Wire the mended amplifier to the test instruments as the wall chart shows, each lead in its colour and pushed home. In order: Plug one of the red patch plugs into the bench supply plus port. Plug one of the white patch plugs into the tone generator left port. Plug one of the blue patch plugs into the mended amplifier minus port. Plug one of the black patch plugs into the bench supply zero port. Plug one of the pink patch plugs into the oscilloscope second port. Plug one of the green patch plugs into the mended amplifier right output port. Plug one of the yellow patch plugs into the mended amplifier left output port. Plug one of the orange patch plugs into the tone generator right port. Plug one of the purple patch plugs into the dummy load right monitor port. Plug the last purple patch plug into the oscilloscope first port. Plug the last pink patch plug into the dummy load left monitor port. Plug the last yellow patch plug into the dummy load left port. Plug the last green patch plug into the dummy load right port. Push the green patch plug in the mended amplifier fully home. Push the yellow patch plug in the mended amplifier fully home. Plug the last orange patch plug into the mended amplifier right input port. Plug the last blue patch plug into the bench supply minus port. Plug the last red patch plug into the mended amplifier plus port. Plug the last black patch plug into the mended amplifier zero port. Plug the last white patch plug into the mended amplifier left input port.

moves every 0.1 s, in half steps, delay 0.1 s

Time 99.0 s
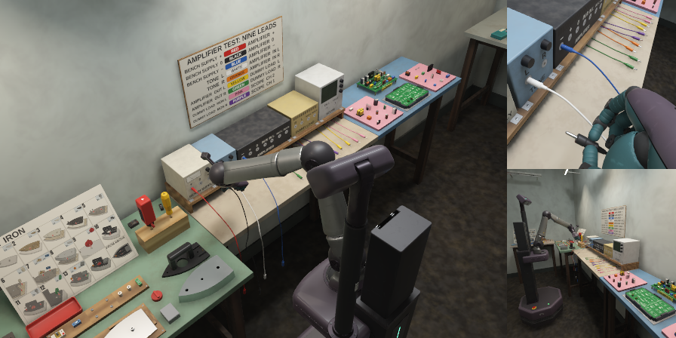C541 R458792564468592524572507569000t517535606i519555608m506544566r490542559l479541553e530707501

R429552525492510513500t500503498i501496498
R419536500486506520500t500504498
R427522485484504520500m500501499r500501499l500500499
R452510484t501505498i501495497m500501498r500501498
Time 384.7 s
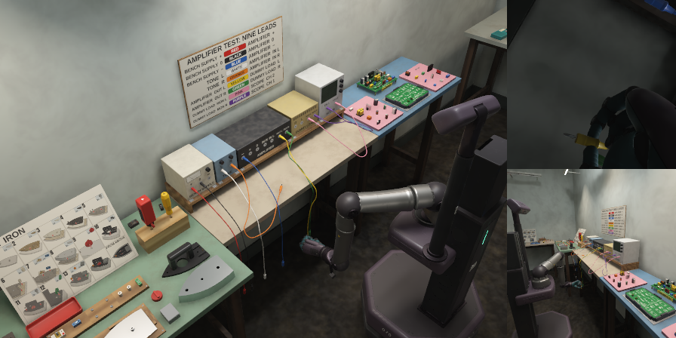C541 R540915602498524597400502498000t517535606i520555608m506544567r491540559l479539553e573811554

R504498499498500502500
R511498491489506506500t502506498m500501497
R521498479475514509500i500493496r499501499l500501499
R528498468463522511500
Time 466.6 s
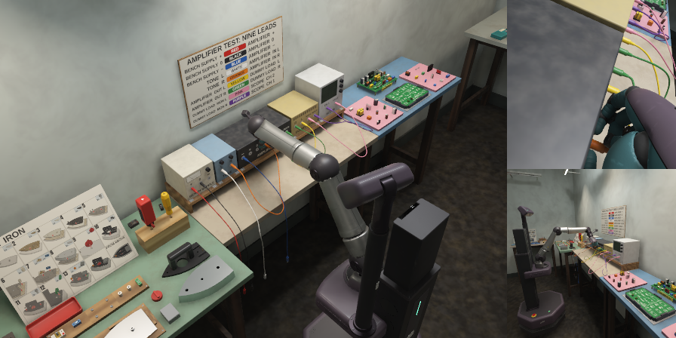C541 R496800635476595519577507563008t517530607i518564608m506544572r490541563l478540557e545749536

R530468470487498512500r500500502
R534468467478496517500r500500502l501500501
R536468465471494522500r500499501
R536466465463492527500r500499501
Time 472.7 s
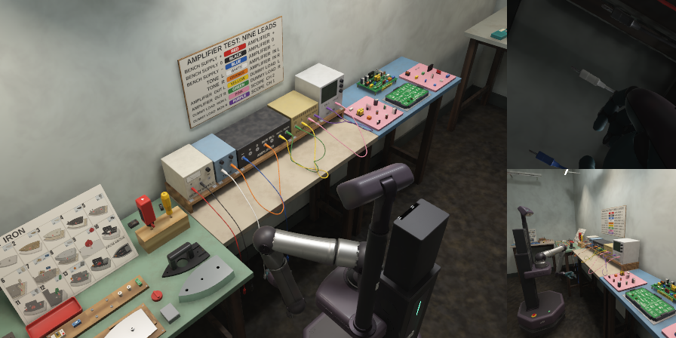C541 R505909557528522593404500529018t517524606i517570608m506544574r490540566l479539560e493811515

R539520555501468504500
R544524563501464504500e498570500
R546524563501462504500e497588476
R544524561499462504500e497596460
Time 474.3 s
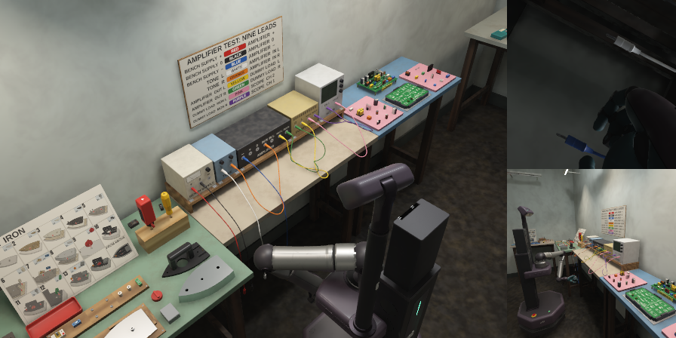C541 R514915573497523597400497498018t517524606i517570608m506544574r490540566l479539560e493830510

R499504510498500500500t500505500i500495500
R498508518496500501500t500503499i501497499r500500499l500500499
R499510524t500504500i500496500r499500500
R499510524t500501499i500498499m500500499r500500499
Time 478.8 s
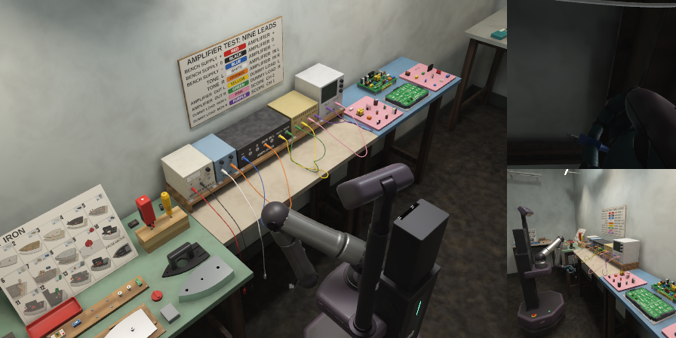C541 R525877565537547580425464556000t518535606i519555608m506545563r490543556l478542551e504776514

R514398484488544530500
R514398486487544528500
R514398486487542528500
R514398486487542528500
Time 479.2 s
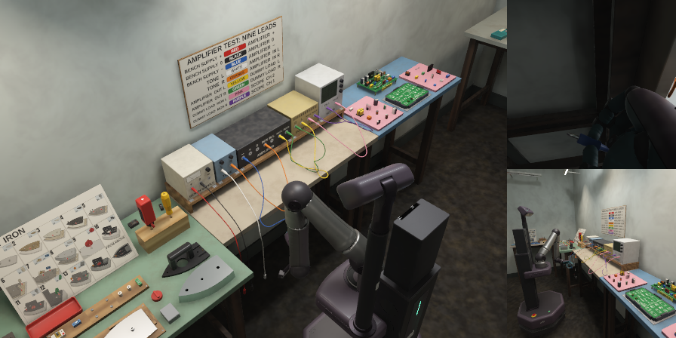C541 R527860562547560565449458575000t518535606i519555608m506545563r490543556l478542551e528749511

R510398485486540530500
R504396485486540530500
R492396487486538532500
R481396490486536534500
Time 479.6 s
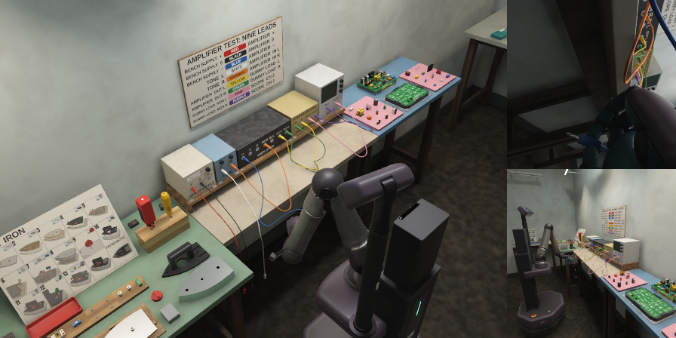C541 R528846560549570552471458586000t518535606i519555608m506545563r490543556l478542551e546738507

R467398492487534538500
R455398494487532540500
R449398495485530540500
R445398495485528542500
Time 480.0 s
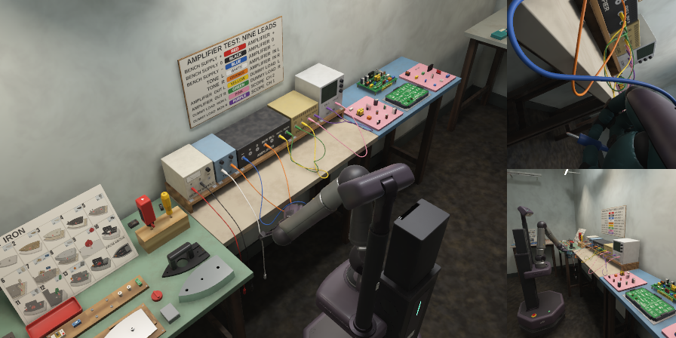C541 R524831557543583537496461592000t518535606i519555608m506545563r490543556l478542551e564733502

R447398495485528542500
R447398495487528542500
R447398495487530542500
R445400495487530540500
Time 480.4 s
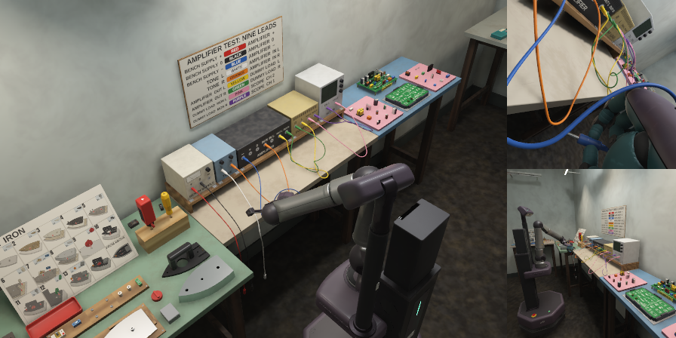C541 R513814556525594523521471593000t518535606i519555608m506545563r490543556l478542551e574732498

R445408497483528541500
R443416499481528539500
R442430504479526539500
R438440506475526538500
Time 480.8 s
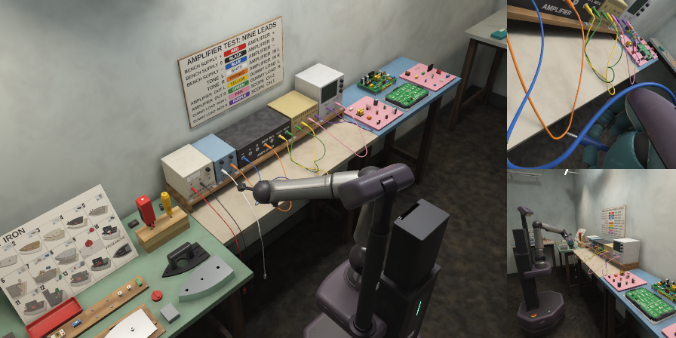C541 R503800555507599512540486590000t518535606i519555608m506545563r490543556l478542551e574732498

R437452510473524538500
R435458511470522536500
R435464512470522536500
R435466512470522536500
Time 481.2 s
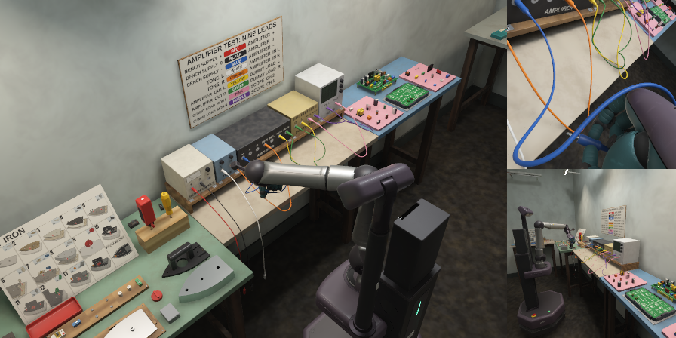C541 R494793555490600499551506586000t518535606i519555608m506545563r490543556l478542551e570732500

R435468514470522536500
R436472516472522536500
R432484519482522531500
R426498524491522525500
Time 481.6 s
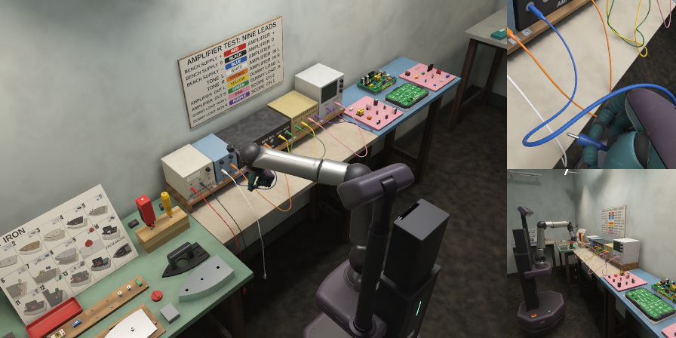C541 R482788557471595486558529576000t518535606i519555608m506545563r490543556l478542551e564733504

R419516531506522517500
R414532537518522512500
R411544542527522507500
R409552544533522504500
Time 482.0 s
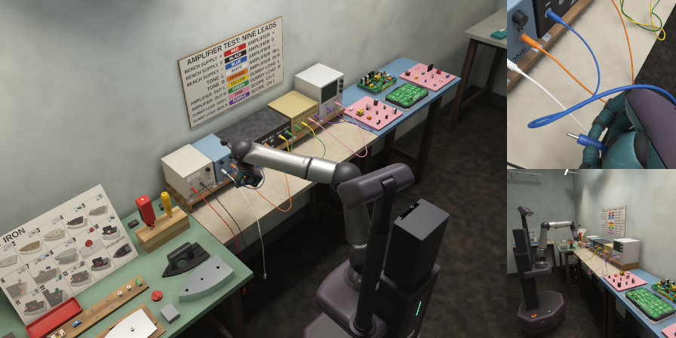C541 R470789561459591490563536569000t518535606i519555608m506545563r490543556l478542551e555735509

R407554544534522502500
R411554544534522500500
R435540531526516501500
hold
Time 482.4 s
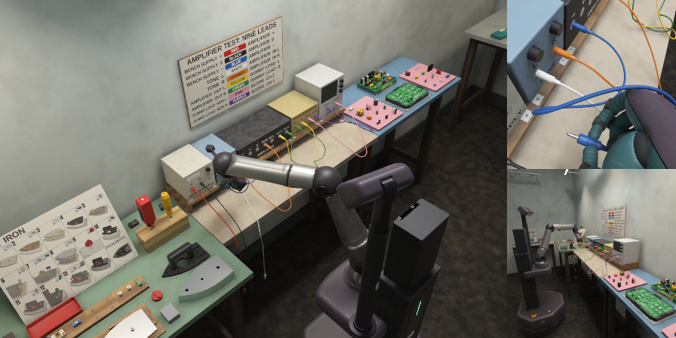C541 R455797569459591510571525566000t518535606i519555608m506545563r490543556l478542551e540742512

hold
hold
hold
hold
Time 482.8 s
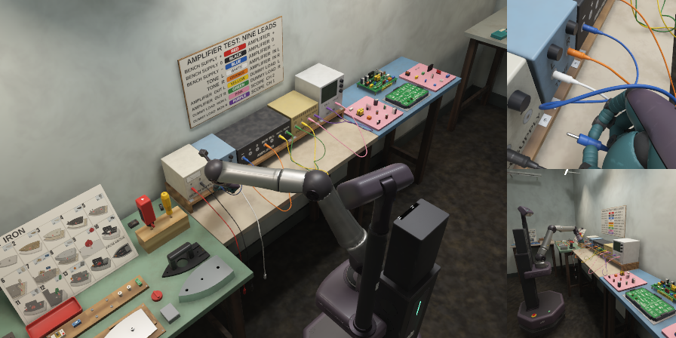C541 R450800572459589518573521565000t518535606i519555608m506545563r490543556l478542551e535744512

R502498500
hold
R505488493492498503500t501505498i501494496
R510472481477494507500
R514456470463492513500
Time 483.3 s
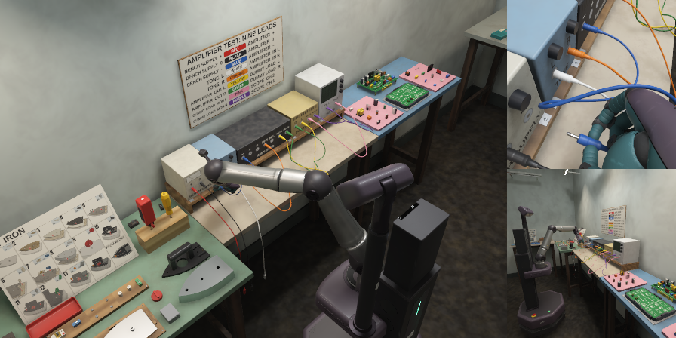C541 R450800571458589516573522564000t518535606i519555608m506545563r490543556l478542551e535744512

R515448462456488516500
R515444458452488516500
R514444456452486516500
R514442456452486516500
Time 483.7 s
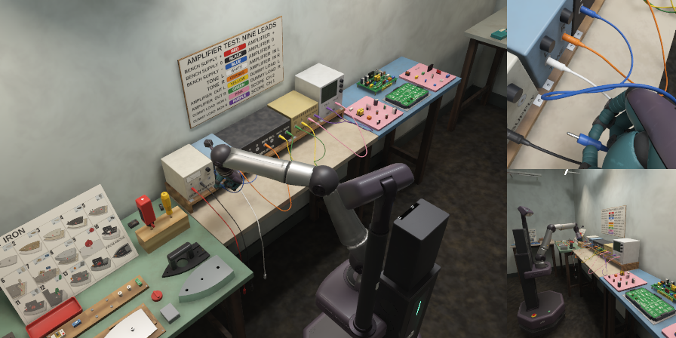C541 R452792564451587493567542561000t518535606i519555608m506545563r490543556l478542551e541742514

R516444456450486517500
R513452464458488516500
R511468476
hold
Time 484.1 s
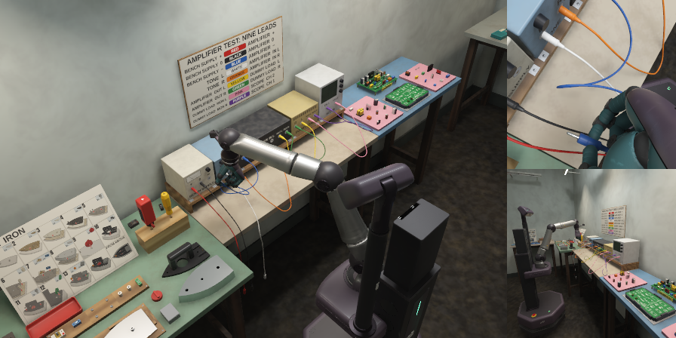C541 R453784557446578469559562552000t518535606i519555608m506545563r490543556l478542551e545741517

hold
R501506506506502497500
R497522521521506493500
R492538531535510487500
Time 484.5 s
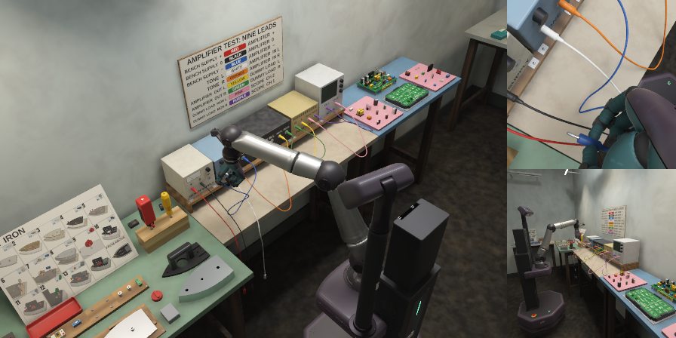C541 R454783557445577468558563551000t518535606i519555608m506545563r490543556l478542551e546741518

R491546538545510486500
R489550540548512484500
R490550544548512484500
R490552544548514484500
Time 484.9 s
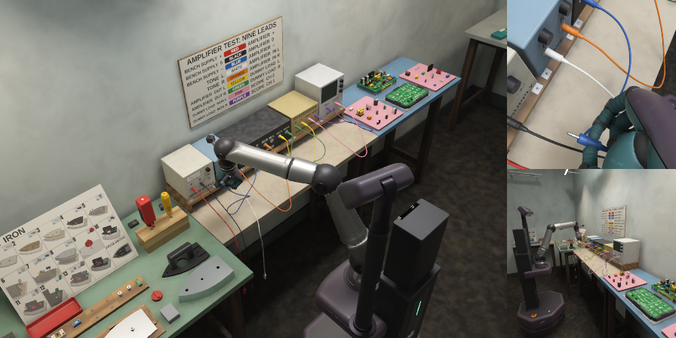C541 R452792564451587492567543561000t518535606i519555608m506545563r490543556l478542551e541742515

R489554542550514483500
R491544536543510486500e464516489
R495528521529506492500
hold
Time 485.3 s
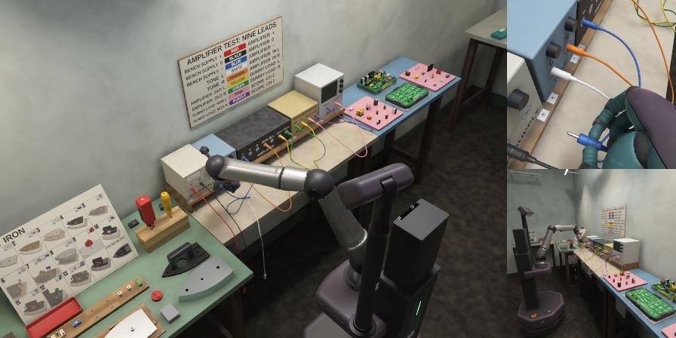C541 R450799571458590514573524564000t518535606i519555608m506545563r490543556l478542551e536744512

hold
hold
hold
hold
hold
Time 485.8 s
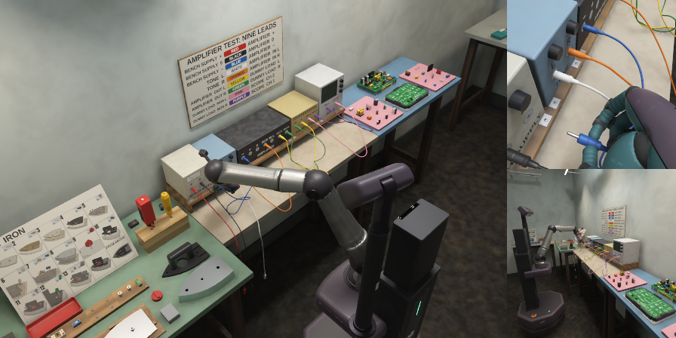C541 R450800572459589518573521565000t518535606i519555608m506545563r490543556l478542551e535744512

hold
R504500501
hold
hold
R504498499
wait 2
R488500516496504497500t500507497i501492496
R476502531491506493500t500508497
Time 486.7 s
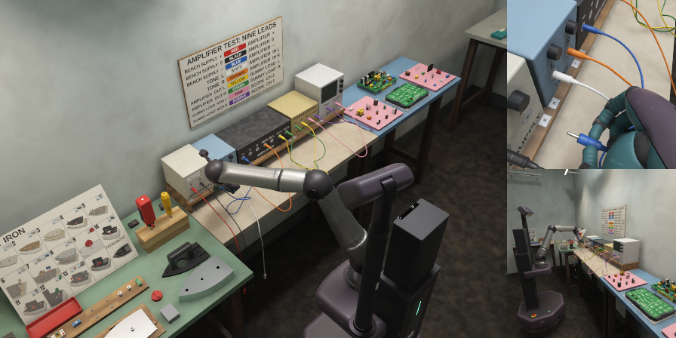C541 R450800572459589518573521565000t518535606i519555608m506545563r490543556l478542551e536744512

R464504545489506489500
R462504547487506490500i502492495
R472502536
hold
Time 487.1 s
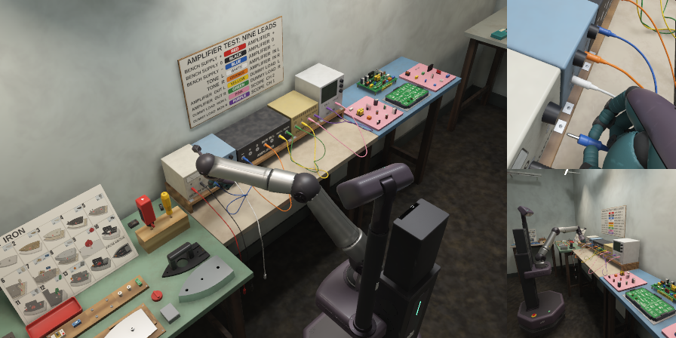C541 R445801578464592514577520561000t517535606i519555608m506545563r490543556l478542551e527751517

hold
hold
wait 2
R501500506
R501500510
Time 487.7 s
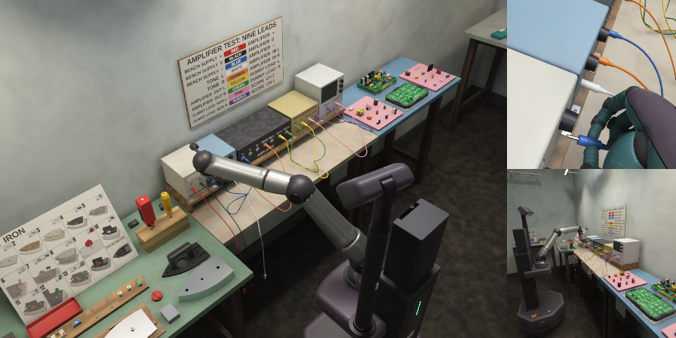C541 R443801580465593513577521560000t517535606i520555608m506545563r490543556l478542551e523755520

R500500512
R497498510
R495496509
R495496507
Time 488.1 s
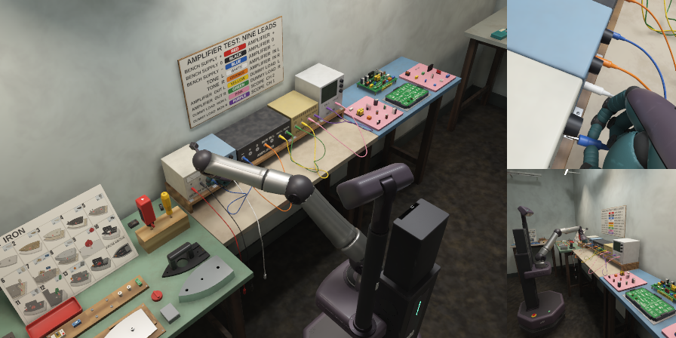C541 R443802581465593513577521560000t517535606i520555608m506545563r490543556l478542551e522756521

R497496504
R498496502500500500500
Rt503507496
hold
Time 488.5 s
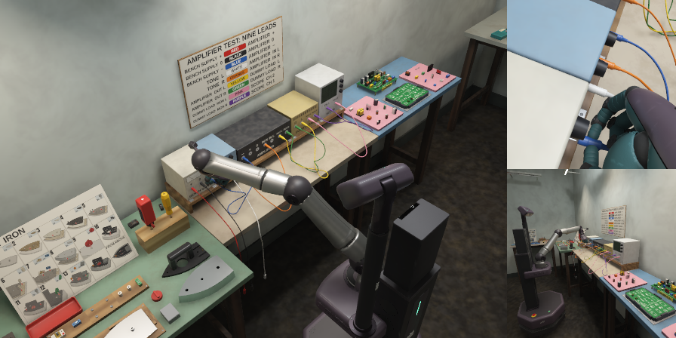C541 R442801582465593513577521560000t517535606i520555608m506545563r490543556l478542551e521758521

hold
hold
R497496504t502510496i501490494
R491494505t502516492i502485490m500499501r500500501
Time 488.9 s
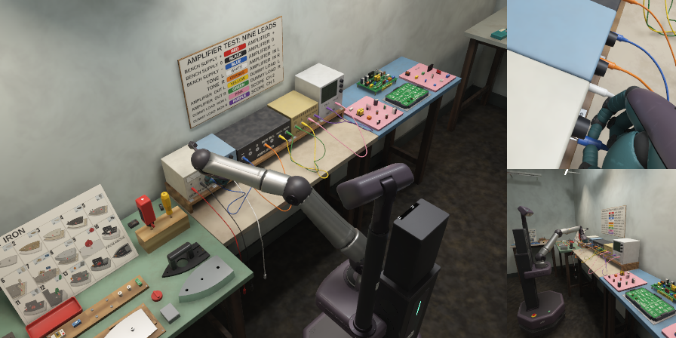C541 R442801582465593513577521560000t518535605i520555608m506545563r490543556l478542551e520758521

R487494510t503519489i503482487m500500501
R487496510t503519489i504481487r500501500
R487498512
R485496512m500500499
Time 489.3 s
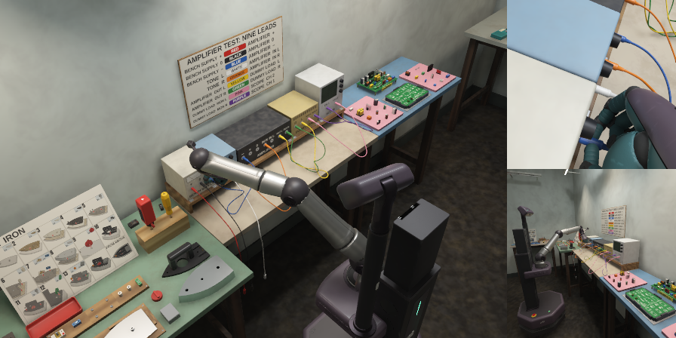C541 R440801583466593513578521560000t517537605i519555608m506545563r490543557l478542551e518761522

R488496514
R491496511
R493494507t505516491i505479484
R494494503
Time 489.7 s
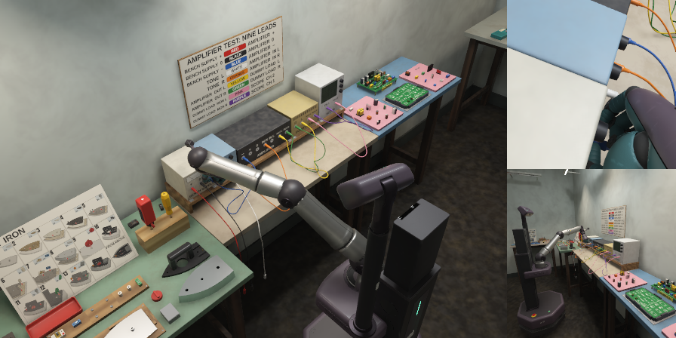C541 R439801584465593513578521560000t516538604i518556609m506545563r490543556l478542551e516764524

R492496503
R492498503
R495498505
R497498506
